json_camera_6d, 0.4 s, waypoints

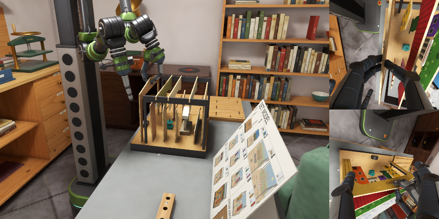R -148 -109 1014, 11 56 82, -19 -80 57, 126, tips 0 -75 146, 12 74 147, -12 74 146. L -62 -128 1089, -16 90 41, 97 22 -12, 0, tips 0 7 145, 12 -8 146, -12 -8 146. Base. Camera 529, 0 -93 -38
{"right": {"position": [-0.148, -0.109, 1.014], "rotation": [-0.976, 0.217, -0.013, -0.186, -0.800, 0.570], "gripper": 0.126, "thumb": [0.000, -0.075, 0.146], "index": [0.012, 0.074, 0.147], "middle": [-0.012, 0.074, 0.146]}, "left": {"position": [-0.062, -0.128, 1.089], "rotation": [0.200, -0.375, 0.905, 0.967, 0.225, -0.121], "gripper": 0.000, "thumb": [0.000, 0.007, 0.145], "index": [0.012, -0.008, 0.146], "middle": [-0.012, -0.008, 0.146]}, "base": [0.000, 0.000, 0.000]}

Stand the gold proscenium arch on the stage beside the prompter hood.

{"right": {"position": [-0.148, -0.110, 1.014], "rotation": [-0.976, 0.217, -0.013, -0.186, -0.798, 0.573], "gripper": 0.126, "thumb": [0.000, -0.075, 0.146], "index": [0.012, 0.073, 0.147], "middle": [-0.012, 0.074, 0.146]}, "left": {"position": [-0.062, -0.128, 1.089], "rotation": [0.209, -0.374, 0.904, 0.966, 0.225, -0.130], "gripper": 0.003, "thumb": [0.000, 0.010, 0.145], "index": [0.012, -0.011, 0.147], "middle": [-0.012, -0.011, 0.146]}, "base": [0.000, 0.000, 0.000]}
